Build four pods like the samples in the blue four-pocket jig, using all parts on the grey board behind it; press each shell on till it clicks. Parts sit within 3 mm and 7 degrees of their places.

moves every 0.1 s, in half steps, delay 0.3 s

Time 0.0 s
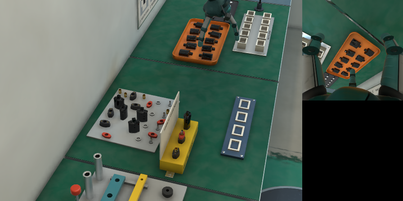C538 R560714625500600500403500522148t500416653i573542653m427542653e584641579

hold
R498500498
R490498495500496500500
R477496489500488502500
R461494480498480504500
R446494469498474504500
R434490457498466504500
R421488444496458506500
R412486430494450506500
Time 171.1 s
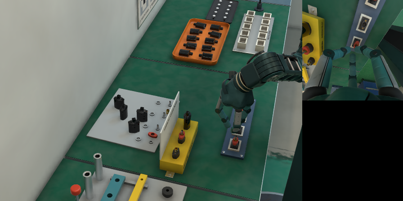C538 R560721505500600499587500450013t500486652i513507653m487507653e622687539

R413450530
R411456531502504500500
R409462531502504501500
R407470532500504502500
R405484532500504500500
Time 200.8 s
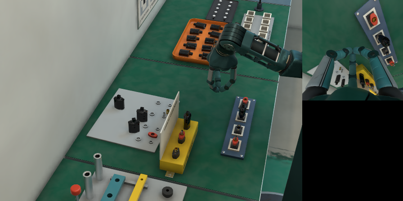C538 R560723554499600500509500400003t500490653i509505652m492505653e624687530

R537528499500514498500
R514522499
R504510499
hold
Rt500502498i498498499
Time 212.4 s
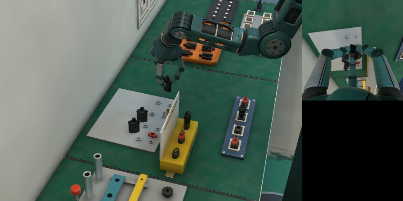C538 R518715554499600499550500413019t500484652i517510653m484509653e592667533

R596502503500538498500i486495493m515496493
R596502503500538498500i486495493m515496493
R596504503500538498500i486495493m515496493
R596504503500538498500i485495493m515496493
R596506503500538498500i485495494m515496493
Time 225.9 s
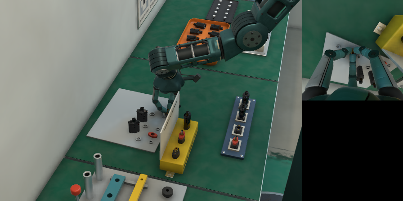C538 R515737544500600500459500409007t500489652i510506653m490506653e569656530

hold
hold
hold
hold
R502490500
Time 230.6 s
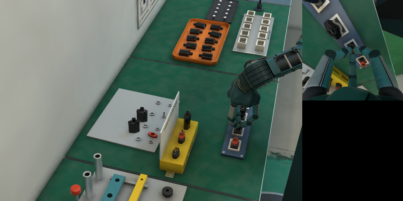C538 R570734520500600500518500402007t500489652i510506652m490506652e627669540

hold
hold
Rt500501499i499499499m501499499
Rt500499500i500500499m500500501
Ri501500500m499500500
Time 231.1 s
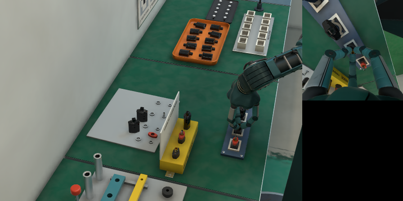C538 R570735520500600500518500402007t500489652i511506652m490506652e627669540

Rt500498500i502501500m499501500
Rt500498500i502501500m498501500
Rt500497500i503502500m498501500
Ri502501500m497501500
Rt500498500
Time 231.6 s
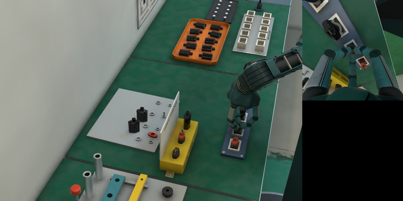C538 R570735520500600500518500402009t500487652i512507652m489506653e627669540

hold
hold
hold
R500484500
R500466500
R492448500500498500500
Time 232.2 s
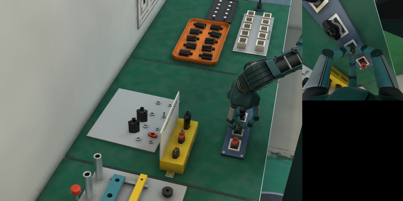C538 R570735520500600500518500402016t500484652i514508652m486508652e627669540

R480436501500496500500t500497500i503502500m497502500
R457428501500492500500t500492500i507504500m493504500
R438428501500488500500
R420434501500486500500
R412442502500484500500
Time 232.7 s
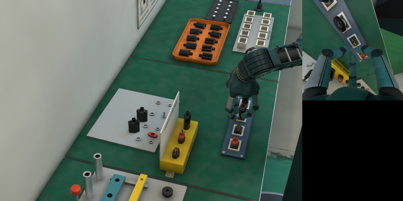C538 R567722520500600500520500402018t500482652i515509652m485509652e626669539

R406450503502484500500
R406458503502482500500
R402464502500482500500
R400470502500482502500
R398476503500480502500
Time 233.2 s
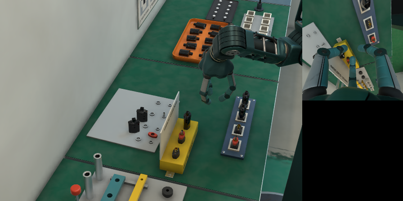C538 R542706521501600500535500406031t500476652i521512652m479512653e606670528

R398484503500480502500
R395494502500480502500
R395506502500482502500
R400520502500482502500
R405536501499482502500
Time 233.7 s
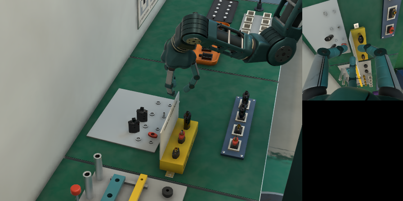C538 R517700522501600500550500413032t500476652i521512652m479512653e588666523

R418556502499484502500
R436574500499488502500
R461578500
R481572499501496504500
R494556500
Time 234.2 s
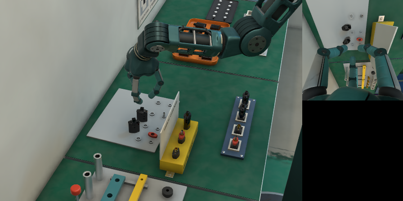C538 R491712522501600500564499423032t500476652i521512652m479512653e566655522

R501540498
R502520500
hold
hold
hold
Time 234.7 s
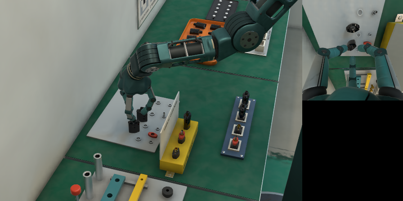C538 R488724522500600500565500424032t500476652i521512652m479512653e563653521

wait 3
R500508498
R500514498
R500522498
R500528500
R500532500
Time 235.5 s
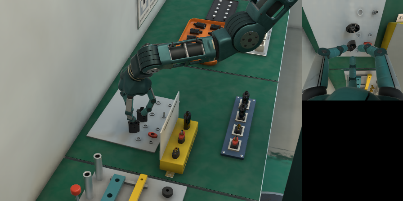C538 R489725522500600500565500424032t500476652i521512652m479512653e563653521

R500530500
R500522500
R500514500
R500508500
hold
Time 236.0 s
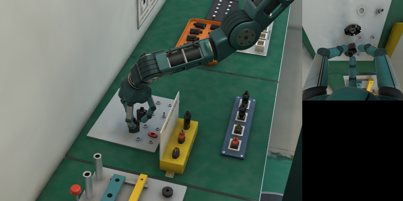C538 R489732522500600500565500424032t500476652i521512652m479512653e560651520

hold
Rt500502500i498499500m503499500
Rt500504500i496498500m504497500
Rt500504500
Rt500504500i496498500m505497500
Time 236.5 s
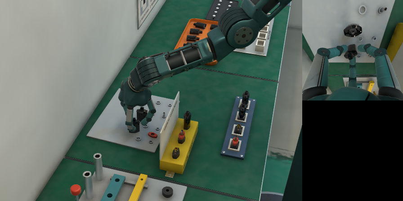C538 R488734522500600500565500424032t500476652i521512652m479512653e559649520

Rt500499500i496498500m501500500
Rt500499500i496498500
Rt500502499i499499499m503498498
Rt500506498i495497497m508495496
Rt500508497i494496496m510494496
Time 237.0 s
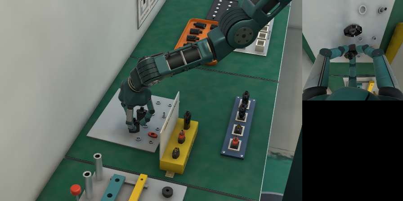C538 R488734522500600500565500424024t500479653i516509653m482510653e559649520

hold
hold
hold
R500484500
R500466500
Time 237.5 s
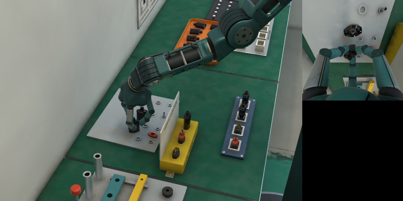C538 R488734522500600500565500424020t500480652i515508651m484509653e559649520

R502446501
R506430500500498498500t500507497m509495495
R516414498500494498500t500508497i494496497m510495495
R527406493500490500500t500509497i492496497m511494495
R543408489500482500500i492495496m512494494
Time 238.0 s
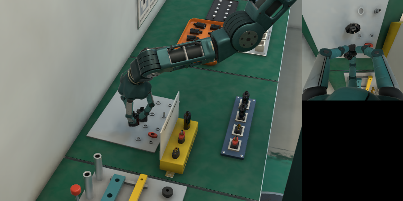C538 R489724522500600500565500424020t500480652i514508651m484509653e564654521

R559416487500476498500t500509496
R573432486500470498500m512494494
R582448483500466498500m512494494
R590466480500464498500
R592480479502464500500
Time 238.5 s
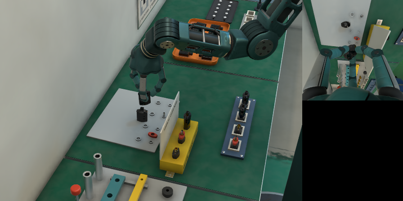C538 R499702520499600500576501435020t500480652i514508651m484509652e574660522

R592492479502462500500
R590502482500462498500
R590512482500464498500
R590520480500464498500
R590526480500464498500
